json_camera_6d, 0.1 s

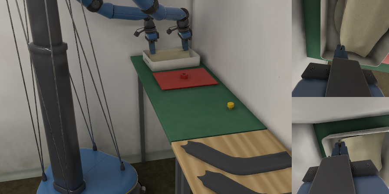R 240 -299 2135, 15 77 62, 28 57 -77, 8. L 40 -269 2090, 12 88 46, 27 42 -87, 2. Base. Camera 744, -3 -90 -44
{"right": {"position": [0.240, -0.299, 2.135], "rotation": [0.948, -0.291, 0.128, 0.280, 0.573, -0.770], "gripper": 0.008}, "left": {"position": [0.040, -0.269, 2.090], "rotation": [0.957, -0.224, 0.185, 0.267, 0.422, -0.867], "gripper": 0.002}, "base": [0.000, 0.000, 0.000]}

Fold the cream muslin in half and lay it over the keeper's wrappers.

{"right": {"position": [0.237, -0.283, 2.155], "rotation": [0.931, -0.360, 0.065, 0.298, 0.642, -0.707], "gripper": 0.004}, "left": {"position": [0.036, -0.255, 2.111], "rotation": [0.945, -0.289, 0.151, 0.264, 0.408, -0.874], "gripper": 0.000}, "base": [0.000, 0.000, 0.000]}
